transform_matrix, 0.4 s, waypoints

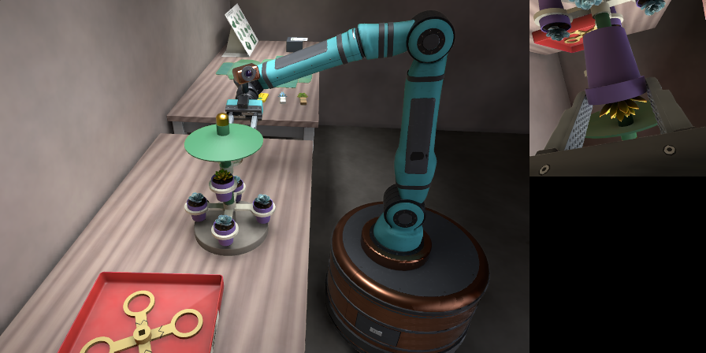R 638 -61 244, 30 88 -38, -94 33 1, 58. Base. Camera 779 913 747, -18 -81 -56, -97 22 -1
matrix: -0.133 -0.944 0.302 0.638 -0.352 0.330 0.876 -0.061 -0.927 0.010 -0.376 0.244; gripper: 0.058
base: 0.000 0.000 0.000

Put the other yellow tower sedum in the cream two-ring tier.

matrix: -0.129 -0.941 0.312 0.656 -0.351 0.338 0.873 -0.052 -0.927 0.003 -0.374 0.278; gripper: 0.056
